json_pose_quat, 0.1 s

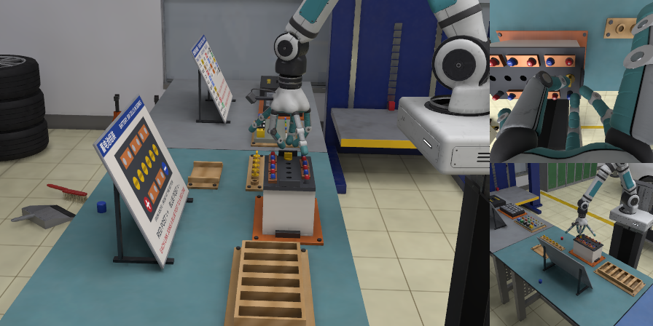R 413 -214 183, 0 0 -100, -85 -52 0, 23, tips 0 -17 146, 113 -37 129, 15 15 146, -5 19 145, -115 -37 126. Base. Camera 586 1311 684, -4 -94 -34, -100 4 1
{"arm": {"position": [0.413, -0.214, 0.183], "rotation": [0.001, 0.872, -0.490, 0.000], "gripper": 0.023, "thumb": [0.000, -0.017, 0.146], "index": [0.113, -0.037, 0.129], "middle": [0.015, 0.015, 0.146], "ring": [-0.005, 0.019, 0.145], "little": [-0.115, -0.037, 0.126]}, "base": [0.000, 0.000, 0.000]}

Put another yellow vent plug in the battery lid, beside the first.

{"arm": {"position": [0.420, -0.238, 0.201], "rotation": [0.001, 0.926, -0.377, 0.000], "gripper": 0.022, "thumb": [0.000, -0.018, 0.146], "index": [0.112, -0.036, 0.130], "middle": [0.013, 0.016, 0.146], "ring": [-0.010, 0.015, 0.147], "little": [-0.114, -0.037, 0.128]}}
